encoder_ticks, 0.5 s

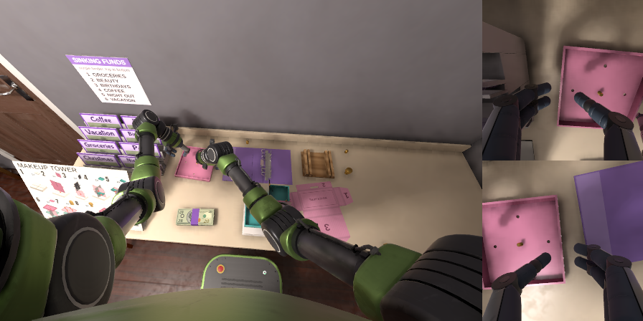R joints -39 24 64 24 -51 120, 554 175 59, 25 -2 -97, -10 -100 0, 35, tips 0 -26 145, 12 25 147, -12 25 147. L joints 20 29 57 37 -101 66, 604 339 61, 4 -1 -100, -10 -100 0, 35, tips 0 26 145, 12 -25 146, -12 -25 146. Torso joints 697. Base. Camera 101 7 906, 50 3 -87, 7 -100 0
1606,2316,2772,2326,1467,3410,35,0,-26,145,12,25,147,-12,25,147,2275,2377,2694,2472,899,2799,35,0,26,145,12,-25,146,-12,-25,146,697,0,0,2048

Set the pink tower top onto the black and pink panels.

1612,2355,2635,2371,1552,3343,19,0,-21,145,12,20,146,-12,20,147,2274,2408,2565,2459,979,2741,19,0,21,145,12,-21,146,-12,-22,146,697,0,0,2048
